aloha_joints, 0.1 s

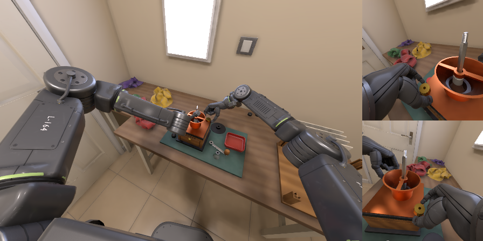R joints 75 21 -73 52 111 -67 -25, 614 -48 129, -36 25 -90, 57 82 0, 20, tips 13 16 104, 13 63 105, 5 36 62, -8 34 55, -18 33 50. L joints 103 27 -119 115 47 -79 155, 539 82 129, 32 -29 -90, -68 -73 0, 21, tips 13 -16 104, 13 -63 106, 5 -36 62, -8 -34 56, -18 -32 50. Torso joints 700. Base. Camera 136 14 573, 70 13 -70, 18 -98 0
[1.801, 0.479, -2.084, 2.009, 0.822, -1.381, 2.697, 0.25, 0.013, -0.016, 0.104, 0.013, -0.063, 0.106, 0.005, -0.036, 0.062, -0.008, -0.034, 0.056, -0.018, -0.032, 0.050, 1.313, 0.371, -1.279, 0.915, 1.936, -1.174, -0.442, 0.25, 0.013, 0.016, 0.104, 0.013, 0.063, 0.105, 0.005, 0.036, 0.062, -0.008, 0.034, 0.055, -0.018, 0.033, 0.050, 0.700, 0.000, 0.000, 0.000]

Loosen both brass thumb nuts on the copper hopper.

[1.851, 0.604, -2.147, 2.052, 0.720, -1.083, 2.432, 0.26, 0.013, -0.017, 0.104, 0.013, -0.063, 0.105, 0.005, -0.037, 0.062, -0.008, -0.034, 0.055, -0.018, -0.032, 0.050, 1.321, 0.535, -1.377, 1.261, 1.723, -0.887, 0.107, 0.25, 0.013, 0.016, 0.104, 0.013, 0.062, 0.105, 0.005, 0.036, 0.062, -0.008, 0.034, 0.055, -0.018, 0.033, 0.049, 0.698, 0.000, 0.000, 0.000]
